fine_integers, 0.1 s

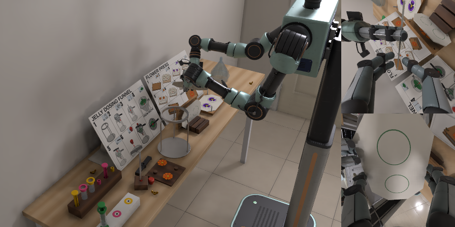R 559 -7 242, -22 62 -76, 45 -62 -64, 126, tips 0 -77 145, 12 67 147, -12 67 147. L 571 65 297, 45 -64 -62, -20 61 -77, 16, tips 0 17 145, 12 -16 146, -12 -16 146. Base. Camera -100 1602 1229, 36 -75 -56, -90 -44 1
55933,-676,24220,-23349,-6657,571,12610,0,-7704,14451,1152,6662,14673,-1151,6684,14705,57147,6452,29652,-5349,25065,-11375,1571,0,1711,14495,1151,-1560,14619,-1152,-1579,14635,0,0,0

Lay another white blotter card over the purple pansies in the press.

55903,-646,24247,-23355,-6657,568,11201,0,-6794,14804,1151,5790,14869,-1151,5976,14894,56018,8075,31151,-5331,25064,-11380,1553,0,1637,14504,1152,-1530,14629,-1151,-1590,14643,-5,0,4
